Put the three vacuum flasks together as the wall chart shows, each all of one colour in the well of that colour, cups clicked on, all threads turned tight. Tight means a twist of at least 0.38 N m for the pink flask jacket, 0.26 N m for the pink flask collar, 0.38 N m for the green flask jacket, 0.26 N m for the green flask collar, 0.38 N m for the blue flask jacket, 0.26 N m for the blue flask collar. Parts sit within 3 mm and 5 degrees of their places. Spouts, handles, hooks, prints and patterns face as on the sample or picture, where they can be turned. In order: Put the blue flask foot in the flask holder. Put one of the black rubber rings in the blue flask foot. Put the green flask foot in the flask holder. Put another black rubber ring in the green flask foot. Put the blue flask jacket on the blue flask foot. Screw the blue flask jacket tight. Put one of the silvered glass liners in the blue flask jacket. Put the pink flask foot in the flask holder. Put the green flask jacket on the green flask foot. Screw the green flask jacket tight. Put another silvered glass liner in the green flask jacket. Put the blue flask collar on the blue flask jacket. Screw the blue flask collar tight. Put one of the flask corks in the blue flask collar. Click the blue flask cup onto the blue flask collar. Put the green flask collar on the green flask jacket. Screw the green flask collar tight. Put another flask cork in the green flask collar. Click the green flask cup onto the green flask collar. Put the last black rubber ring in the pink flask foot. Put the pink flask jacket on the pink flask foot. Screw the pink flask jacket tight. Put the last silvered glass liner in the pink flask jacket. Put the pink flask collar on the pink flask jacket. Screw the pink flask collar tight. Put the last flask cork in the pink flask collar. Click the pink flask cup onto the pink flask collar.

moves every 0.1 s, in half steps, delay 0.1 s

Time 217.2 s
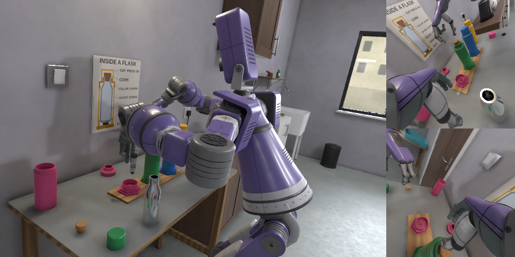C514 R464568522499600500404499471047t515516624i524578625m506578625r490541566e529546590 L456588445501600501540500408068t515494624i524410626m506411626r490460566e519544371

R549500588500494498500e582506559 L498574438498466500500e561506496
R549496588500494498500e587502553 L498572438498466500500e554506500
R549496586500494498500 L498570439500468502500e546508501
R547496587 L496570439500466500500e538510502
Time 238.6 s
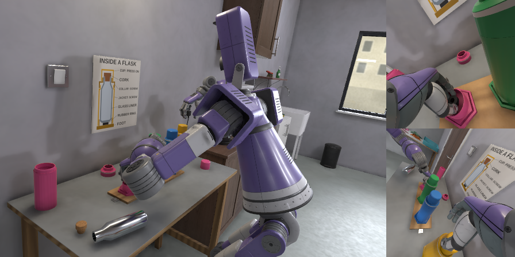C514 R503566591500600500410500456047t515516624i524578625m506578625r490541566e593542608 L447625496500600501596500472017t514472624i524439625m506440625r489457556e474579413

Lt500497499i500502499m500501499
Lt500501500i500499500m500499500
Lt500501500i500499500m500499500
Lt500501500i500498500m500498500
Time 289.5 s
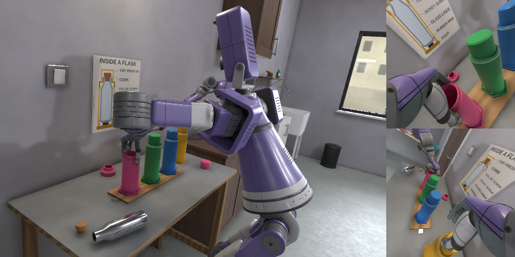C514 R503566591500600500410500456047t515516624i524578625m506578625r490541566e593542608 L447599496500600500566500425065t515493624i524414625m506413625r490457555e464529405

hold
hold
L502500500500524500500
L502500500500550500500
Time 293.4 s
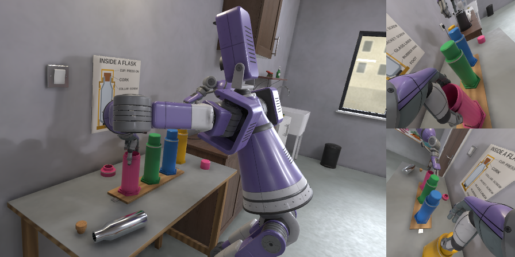C514 R503566591500600500410500456047t515516624i524578625m506578625r490541566e593542608 L447599496500600500495500400065t518493624i523413626m505414625r490457555e465531404

Lt486473495
hold
L502500500
hold
Lt494481499i501510500m501509499
L502498500t495493500i500503500m501503500
Lt500501500i500499500m500499500
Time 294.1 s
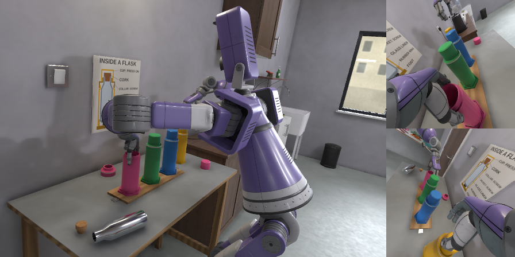C514 R503566591500600500410500456047t515516624i524578625m506578625r490541566e593542608 L447599496500600500492500400065t520494624i523413626m505414625r490457555e464531404

Lt499501500i500499500m500499500
L502496500500502500500t499502500i500498500m500498500
L500482500500492500500t498502500i500498500m500498500
L500462500500484500500t498506500i500494500m501494500r500501502
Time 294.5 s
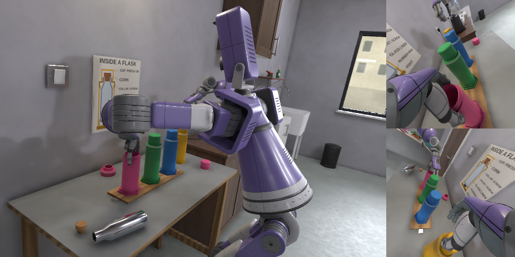C514 R503566591500600500410500456047t515516624i524578625m506578625r490541566e593542608 L447598496500600500492500400070t520496624i523411626m505412625r490457555e465531404

L500438496500480500500t497508500i500492500m501492500r500501505e514480481
L501424486500478500500t496498500i501502500m501501500r500503510e521480476
L502432460500478500500t497490500i500505500m501506499
L503454432500478498500t498498500i500500499m501501500
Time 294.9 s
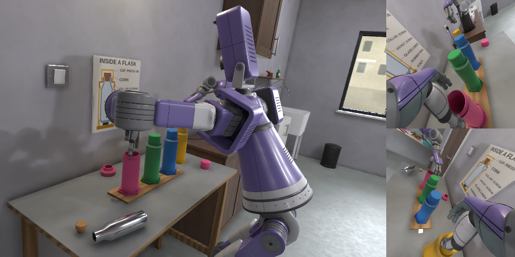C514 R503566591500600500410500456047t515516624i524578625m506578625r490541566e593542608 L447584494500600501507501400077t517500625i524408626m506408625r490459563e470528397

L505486416500478498500t499498500i500502500m500501500r500500502
L507512408498478500500t500493500i500504500m500504500r500499500
L507530408498478500500t500499500i500503500m500502500r500500501e583556440
L505538410500478500500t500495500i500503500m500503500r500500499e586560449
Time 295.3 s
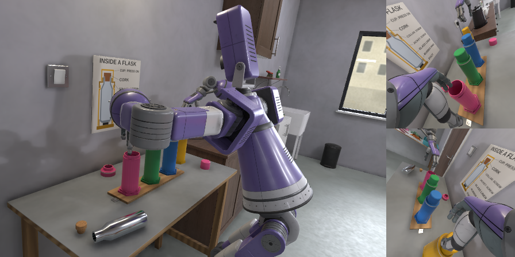C514 R503566590500600500410500456047t515516624i524578625m506578625r490541566e593542608 L448583475500600500524500403066t516493625i524412626m506412625r490459566e486537383

L505542410500478500500t499503500i500499500m500498500r500500501e589558457
L507542410498478500500e590548465
L507546410498476498500
L507546412498476500500
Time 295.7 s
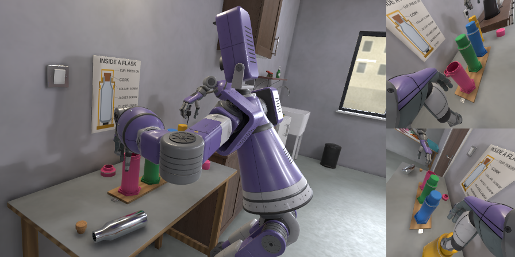C514 R503566590500600500410500456047t515516624i524578625m506578625r490541566e593542608 L450592456500600501540500408068t515494625i524411625m506411625r490459566e506548375

L505546412498478500500
L505546412500478500500e583530492
L505542416500478500500
L506542420498478500500
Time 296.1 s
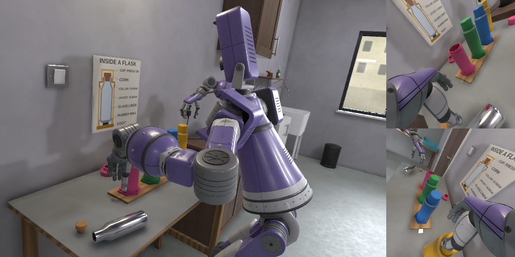C514 R503566591500600500410500456047t515516624i524578625m506578625r490541566e593543608 L451602437500600501555501417069t515495625i524411625m506411625r490459567e524554373

L504532438498478500500
L503522456498478500500e536512504
L502512476e522508502
L501504492500496500500
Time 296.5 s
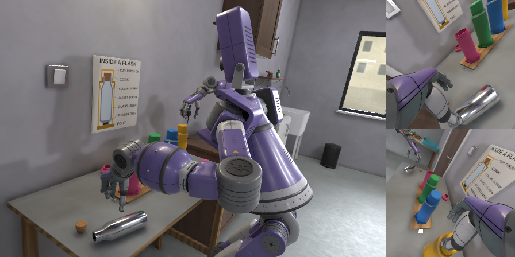C514 R503566591500600500410500456047t515516624i524578625m506578625r490541566e593542608 L452608425501600500567500426069t515495625i524411625m506411625r490459567e532556373

hold
hold
hold
hold
L498500502
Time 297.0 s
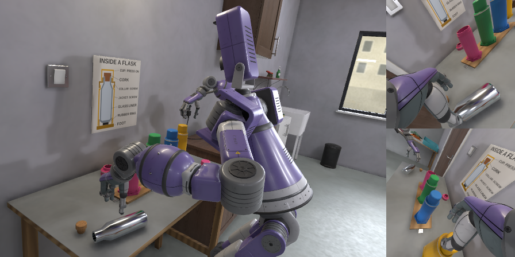C514 R503566591500600500410500456047t515516624i524578625m506578625r490541566e593542608 L452608424501600500568500426069t515495625i524411625m506411625r490459567e532556373

hold
hold
hold
L501516506
L505530513
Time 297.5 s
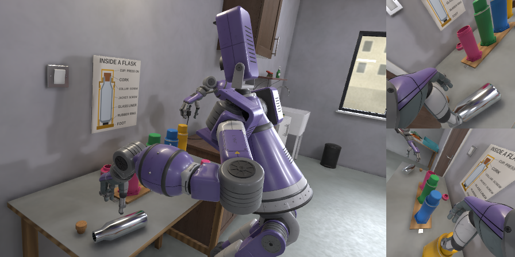C514 R503566591500600500410500456047t515516624i524578625m506578625r490541566e593542608 L451608425500600500568500426069t515495625i524411625m506411625r490459567e532556373

L503536508
L502538502e500510502
L500538500e500516504
L500536500
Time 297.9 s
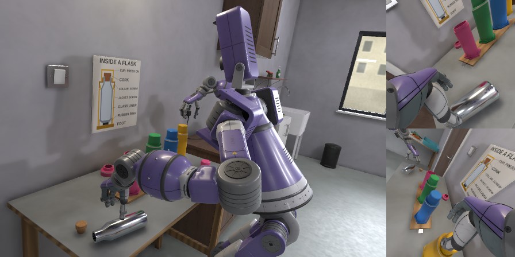C514 R503566591500600500410500456047t515516624i524578625m506578625r490541566e593543608 L452617426501600500568500426069t515495625i524411625m506411625r490459567e531558373

L500536500
L500536500
L500536500
L500536500t500499500i500502500m500503500e496512504
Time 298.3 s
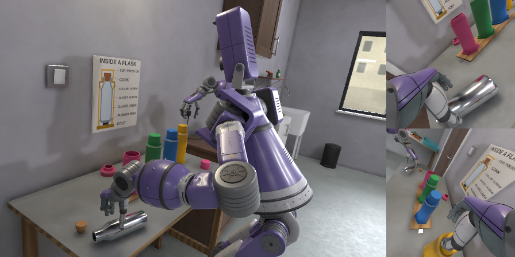C514 R503566591500600500410500456047t515516624i524578625m506578625r490541566e593543608 L452624426501600500568500426069t515495625i524411625m506411625r490459567e529559374

L500536500t500497500i500505500m500505500e498514504
L500534500m500505500e496512504
L500520500t500497500i500505500m500505500
L500506500t500497500i500505500m500505500
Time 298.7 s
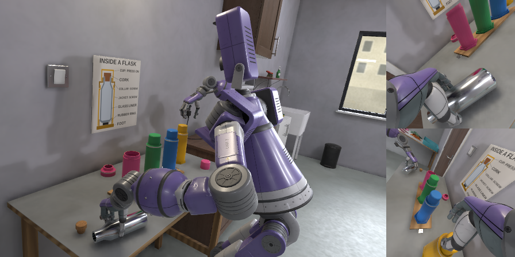C514 R503566591500600500410500456047t515516624i524578625m506578625r490541566e593543608 L452632426501600500568500426062t515492625i524416625m506416625r490459567e529561374

Li500505500m500505500
Lt500497500i500505500m500505500
Lt500497500i500505500m500505500
Lt500497500i500505500m500505500
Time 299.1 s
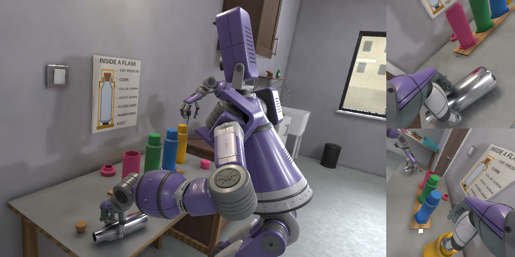C514 R503566591500600500410500456047t515516624i524578625m506578625r490541566e593543608 L452632426501600500568500426054t515490625i524421626m506421625r490459567e529561374

Li500502500m500501500r500500499
Lt501487499i500505499m500504499r500500497
Lt501478497i499509499m500508498
Lt501476496i499510498m500510497r500500497
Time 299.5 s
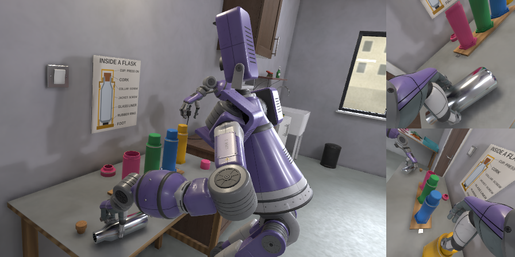C514 R503566590500600500410500456047t515516624i524578625m506578625r490541566e593543608 L452632426501600500568500426051t515488625i524423625m506423625r490459564e529561374

Lt501475496i499513498m499513497r500500497
L500498500i499514498
L500484500t502476496r500500497
L500470500r500500497
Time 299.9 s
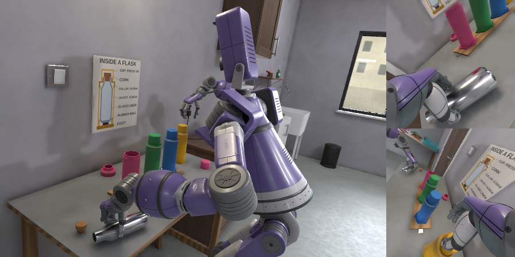C514 R503566590500600500410500456047t515516624i524578625m506578625r490541566e593543608 L452631426501600500568500426050t515488625i524423626m506423625r490459561e529561374

L500462500
L500462502r500499497
L500462500e508496499
L500462500
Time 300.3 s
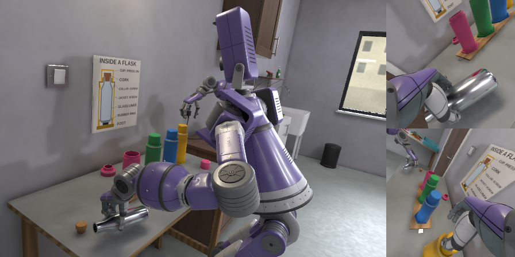C514 R503566591500600500410500456047t515516624i524578625m506578625r490541566e593543608 L452623426500600500568500426050t515488625i524423626m506423625r490458557e530558374

L500462500r500499499
L500462500
L498462500
L500466502e504496498
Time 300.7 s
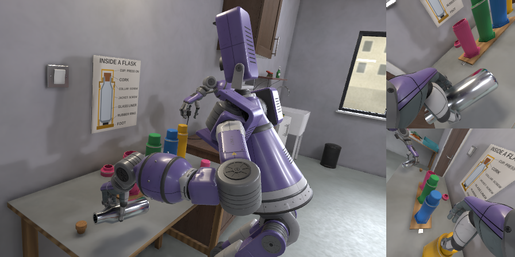C514 R503566591500600500410500456047t515516624i524578625m506578625r490541566e593543608 L452614426500600500568500427050t515488625i524423626m506423625r490458556e531556373

L500478500e504502500
L500492500
hold
hold
L500484500
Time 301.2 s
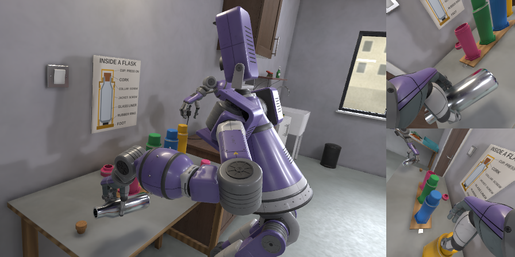C514 R503566590500600500410500456047t515516624i524578625m506578625r490541566e593543608 L452612426500600500568500426050t515488625i524423626m506423625r490458556e531556373

L500468500
L500462500
L500462500e498496500
L500462500
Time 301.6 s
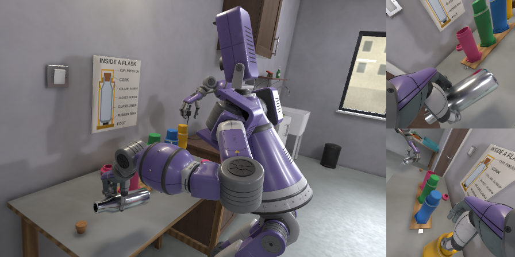C514 R503566591500600500410500456047t515516624i524578625m506578625r490541566e593542608 L452606426500600500568500426050t515488625i524423626m506423625r490458556e532555373

L498464502500500502500
L487478509493506509500
L476492516484510516500e478498498
L472500517480512522500e476500500
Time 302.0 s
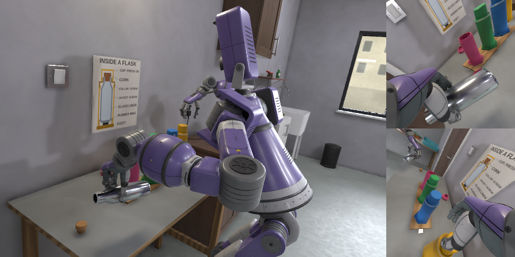C514 R503566590500600500410500456047t515516624i524578625m506578625r490541566e593542608 L450600427496600497566500425050t515488625i524423626m506423625r490458556e529554372

L472500519481514524500e478500500
L472500519483514524500
L472500517484514522500
L472500517483514524500
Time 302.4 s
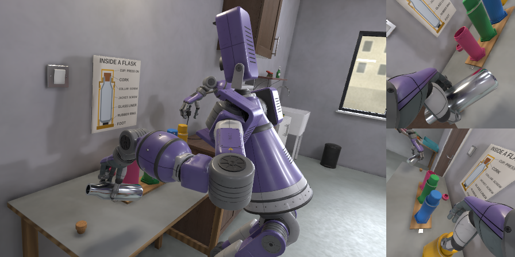C514 R503566591500600500410500456047t515516624i524578625m506578625r490541566e593543608 L443600431477596484558500419050t515488625i524423626m506424625r490458556e524553372

L472502517483512524500
L472502517485512525500e481508504
L474502515485514525500
L472502515485514527500
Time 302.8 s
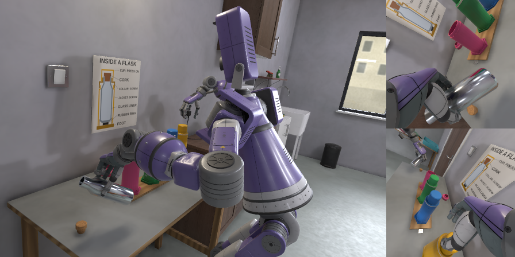C514 R503566590500600500410500456047t515516624i524578625m506578625r490541566e593542608 L436600434458588476550500413050t515488625i524423626m506424625r490458556e520554373

L474502515487514527500
L472500517487514527500
L472502517487512527500
L472502515489512527500e484500502
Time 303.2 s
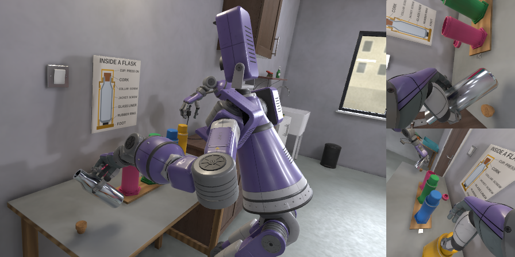C514 R503566590500600500410500456047t515516624i524578625m506578625r490541566e593542608 L429600437439574473540500409049t515488625i524423626m506424625r490458556e516556374

L472502513491514527500e484494502
L472504513489514527500t500475495m500513496r500499499e483502504
L470502515491512527500e483510506
L470504515491512529500e485510505
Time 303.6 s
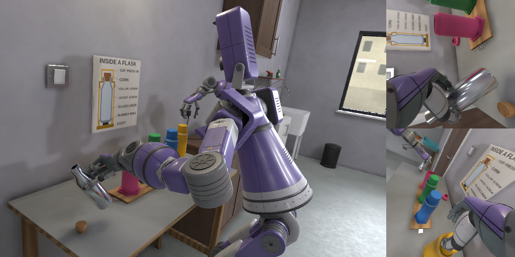C514 R503566590500600500410500456047t515516624i524578625m506578625r490541566e593543608 L422600440423558474532500405049t515488625i524423626m506424625r490457556e513556375

L471504513491514529500e478496504
L473504509491512527500e460466502
L473504511493512527500e437442506
L472502513495514528500e432444513
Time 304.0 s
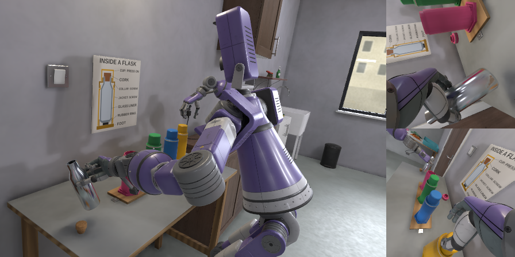C514 R503566590500600500410500456047t515516624i524578625m506578625r490541566e593542608 L416600443410539479523500403049t515488624i524424626m506424625r490457555e504550376

L470502515495514528500e429454521
L470502515495514530500e429466529
L470504517497514530500e430476535
L468502515497514530500e432484539
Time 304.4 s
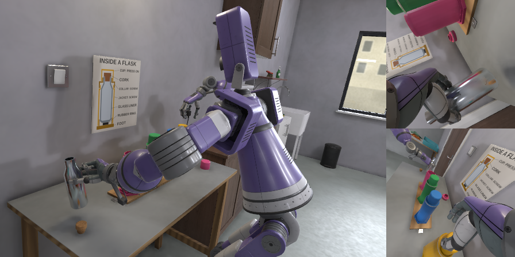C514 R503566591500600500410500456047t515516624i524578625m506578625r490541566e593542608 L409601447402518488512500401049t515488624i524424626m506424625r490457555e489542382

L469502513497512530500e437492542
L481502510498508520500
hold
L500498500
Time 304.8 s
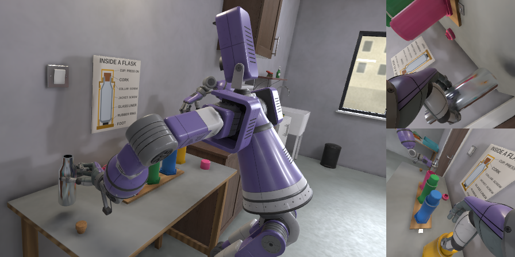C514 R503566591500600500410500456047t515516624i524578625m506578625r490541566e593543608 L403601450400501495505500400049t515488624i524424626m506424625r490457555e480541388

hold
hold
L500508500
L500516500
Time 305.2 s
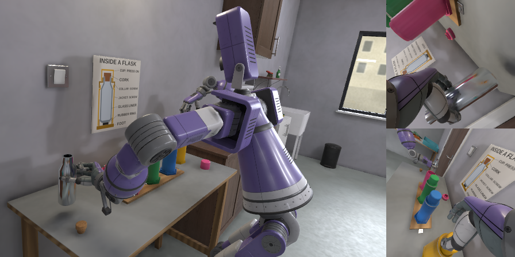C514 R503566591500600500410500456047t515516624i524578625m506578625r490541566e593543608 L403601450400501495505500400049t515488624i524424626m506424625r490457555e479541388

L500526500
L500532500e480514520
L502532500e484516516
L502528500e489516513
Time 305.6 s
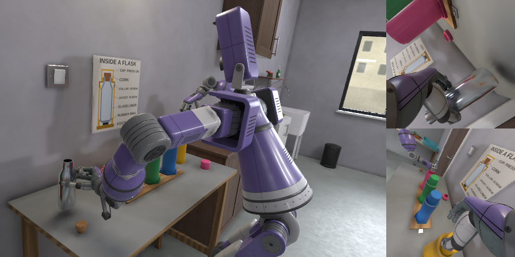C514 R503566591500600500410500456047t515516624i524578625m506578625r490541566e593543608 L404607449400501495505500400049t515488624i524424626m506424625r490457555e475543392

L500520502
L500514500t501479497i499511498m500510498
Lt500491499i499505499m500504499
Lt500501500i500499500m500499500
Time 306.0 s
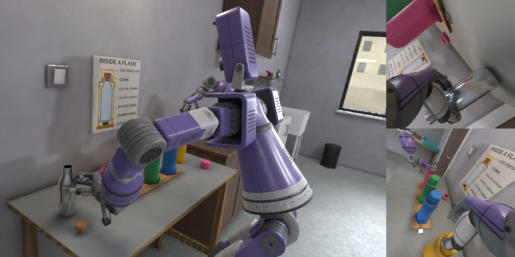C514 R503566591500600500410500456047t515516624i524578625m506578625r490541566e593543608 L404611450400501495505500400050t515488624i524424626m507424625r490457555e473545394

Lt500501500e507504495
Lt500501500i500498500m500498500
Lt499501500i500498500m500498500
Lt499504500i500495500m500495500
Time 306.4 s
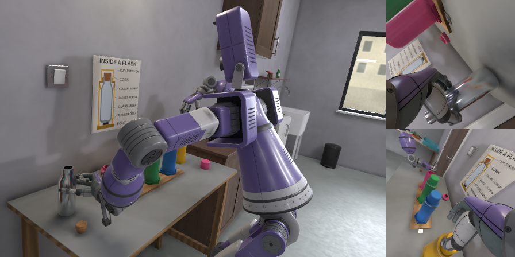C514 R503566590500600500410500456047t515516624i524578625m506578625r490541566e593543608 L404611450400501495505500400054t516491624i524421626m507422625r490457555e474546393

L510496501t499508500i500490500m500490500r500502505
L524492500t500505500r500501505
L532490501t500501500r500501505e522500480
L532488501r500501505e524500478
